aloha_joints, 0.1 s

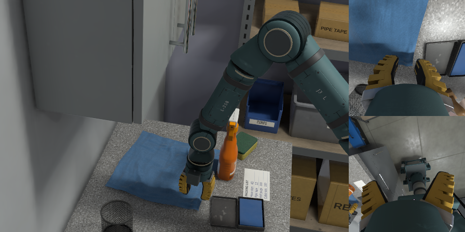R joints -43 37 -9 104 -14 52 44, 459 75 248, 0 0 -100, 0 -100 0, 87. L joints 60 26 -25 117 22 20 -103, 126 604 49, 0 2 -100, -4 -100 -2, 36. Torso joints 185. Camera -905 384 1058, 78 22 -59, 31 -95 5
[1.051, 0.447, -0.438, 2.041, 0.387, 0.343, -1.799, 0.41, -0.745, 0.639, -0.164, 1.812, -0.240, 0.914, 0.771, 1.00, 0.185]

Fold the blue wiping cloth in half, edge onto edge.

[1.056, 0.450, -0.432, 2.045, 0.391, 0.337, -1.803, 0.39, -0.745, 0.638, -0.164, 1.812, -0.240, 0.914, 0.771, 1.00, 0.185]
